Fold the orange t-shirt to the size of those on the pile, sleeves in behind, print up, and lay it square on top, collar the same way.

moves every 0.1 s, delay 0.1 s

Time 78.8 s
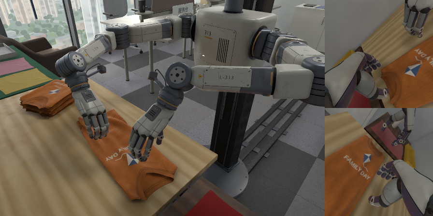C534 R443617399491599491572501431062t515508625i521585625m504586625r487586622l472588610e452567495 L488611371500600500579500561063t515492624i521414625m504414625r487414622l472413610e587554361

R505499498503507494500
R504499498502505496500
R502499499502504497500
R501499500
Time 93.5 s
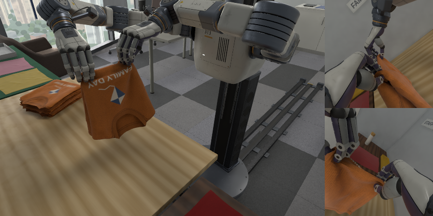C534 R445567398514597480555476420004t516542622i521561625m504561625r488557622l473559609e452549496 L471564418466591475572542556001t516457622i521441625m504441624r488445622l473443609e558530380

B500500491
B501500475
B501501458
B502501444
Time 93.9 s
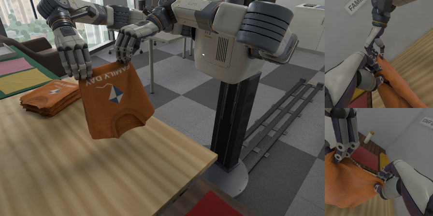C534 R442568402513597480553476419004t516542622i521561625m504561625r488557622l473559609e452549500 L468564421465591476573542554001t516457622i521441625m504441624r488445622l473443609e555530380

B502500435
B502500431
B502500434
B501500442
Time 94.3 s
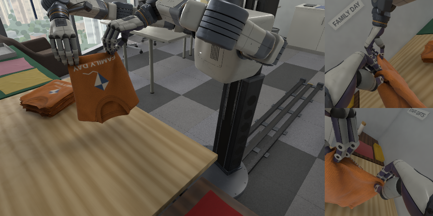C534 R424568432509597477535476410004t515542622i521561625m504561625r488557622l473559609e454549522 L454564445462591483583542537001t517457622i521441625m504441624r488445622l473443609e533530386

B501501455
B501501471
B501500488
hold
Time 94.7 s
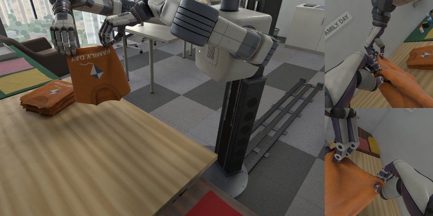C534 R417567450506597476524475406004t515542622i521561625m504561625r488557622l473559609e458549539 L448564460460591488586542527001t517457622i521441625m504441624r488445622l473443609e518530393

hold
hold
hold
hold
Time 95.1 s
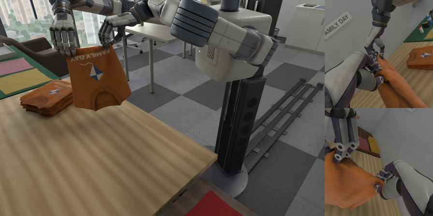C534 R417568449506597477524476406004t515542622i521561625m504561625r488557622l473559609e458549539 L449564459460591488586542528001t517457622i521441625m504441624r488445622l473443609e518530393

hold
hold
hold
hold
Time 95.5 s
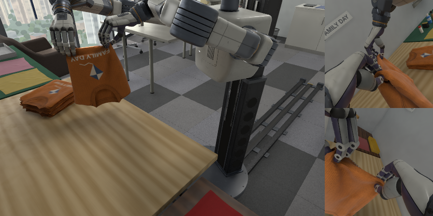C534 R417568449506597477524476406004t515542622i521561625m504561625r488557622l473559609e458549539 L448564460460591488586542528001t517457622i521441625m504441624r488445622l473443609e518530393

hold
hold
hold
hold
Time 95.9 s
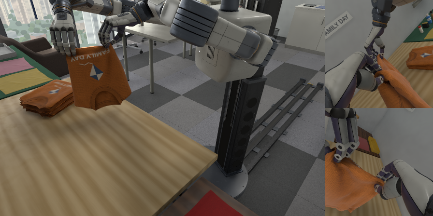C534 R417568449506597477524476406004t515542622i521561625m504561625r488557622l473559609e458549539 L448564460460591488586542528001t517457622i521441625m504441624r488445622l473443609e518530393

hold
hold
hold
hold
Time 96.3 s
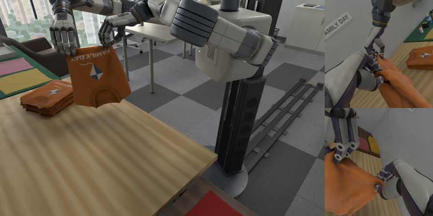C534 R417568449506597477524476406004t515542622i521561625m504561625r488557622l473559609e458549539 L448564460460591488586542528001t517457622i521441625m504441624r488445622l473443609e518530393

hold
hold
hold
hold
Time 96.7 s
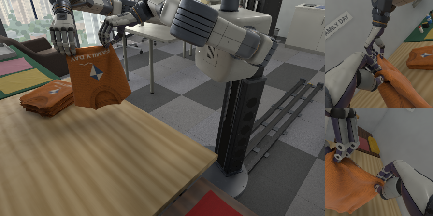C534 R417568449506597477524476406004t515542622i521561625m504561625r488557622l473559609e458549539 L448564460460591488586542528001t517457622i521441625m504441624r488445622l473443609e518530393

hold
hold
hold
hold
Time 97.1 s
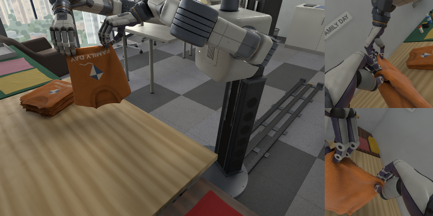C534 R417568449506597477524476406004t515542622i521561625m504561625r488557622l473559609e458549539 L448564460460591488586542528001t517457622i521441625m504441624r488445622l473443609e518530393

hold
hold
hold
hold
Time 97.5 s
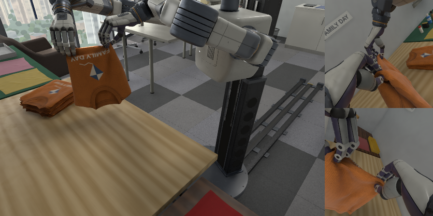C534 R417568449506597477524476406004t515542622i521561625m504561625r488557622l473559609e458549539 L448564460460591488586542528001t517457622i521441625m504441624r488445622l473443609e518530393

hold
hold
hold
hold
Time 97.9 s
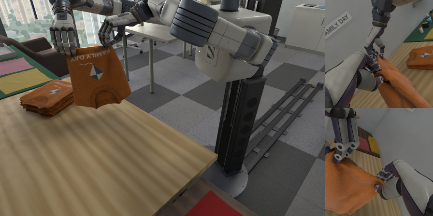C534 R417568449506597477524476406004t515542622i521561625m504561625r488557622l473559609e458549539 L448564460460591488586542528001t517457622i521441625m504441624r488445622l473443609e518530393

R499500501499501499500 L499500500498501501500
R497500502498502499500 L497501501497502501500
R495500503497502499500 L496501502495502502500
R494499504496503498500 L496501502495502502500
R494499504495503498500 L496501501494503502500
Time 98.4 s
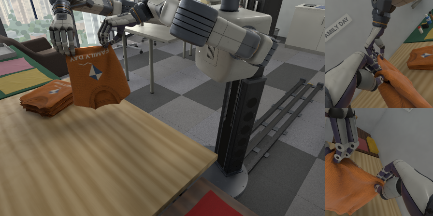C534 R416568450507596474522474406004t515542622i521561625m504561625r488557622l473559609e458550540 L448564460458590485586544525001t517457622i521441625m504441624r488445622l473443609e517530394

R494499504495504498500 L495501501493503502500
R494500504495503498500 L495501502493503503500
R492500505495504497500 L494501502493503503500
R492500505495504497500 L494502502492504503500
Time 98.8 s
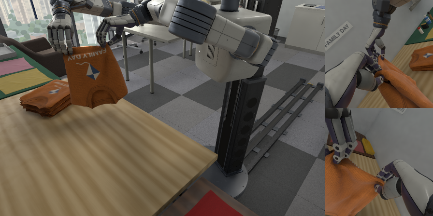C534 R414567451508594468517467407004t515542622i521561625m504561625r488557622l473559609e458552543 L446564460455587479585549517001t517457622i521441625m504441624r488445622l473443609e517530395

R492499505494504497500 L494502501492504503500
R492499505494504498500 L494502501492504503500
R492500505494505497500 L494501502491504503500
R492500505494505497500 L493502502491504503500
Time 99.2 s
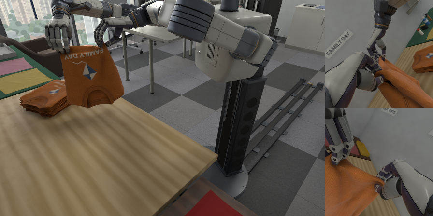C534 R411567453510591461511460409004t515542622i521561625m504561625r488557622l473559609e457555547 L443565460450582473584554507001t517457622i521441625m504441624r488445622l473443609e516529397

R491500505494505497500 L493502502491504504500
R491500505494505497500 L493502501491504504500
R492500505494504497500 L493502501491504503500t500491497e499495505
R492500505494504497500 L494501501491504503500
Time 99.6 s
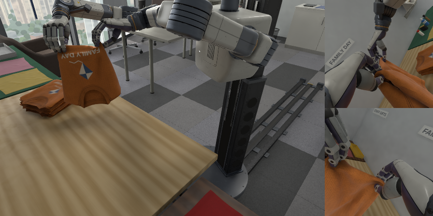C534 R408567455510588453503452412004t515542622i521561625m504561625r488557622l473559609e457558550 L440565461444576466581558496001t517457622i521441625m504441624r488445622l473443609e515529398

R492500506494504497500 L494501502492504503500
R492500505494505497500 L494502502492504503500m500503499
R492499505494505498500 L493502501492503503500
R492500504494505498500 L494502501492503503500
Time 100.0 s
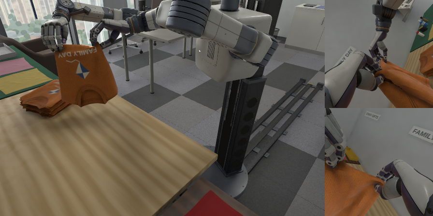C534 R405567456511583445497445416004t515542622i521561625m504561625r488557622l473559609e458561553 L437566461439569461579560485001t517457622i521440625m504441624r488445622l473443609e515527400

R493500504494504497500 L494502501492504503500
R494500504495503497500 L495502501493504503500l500501500
R494500504495503498500 L495502501493503503500
R494500504496504498500 L495501501493503502500
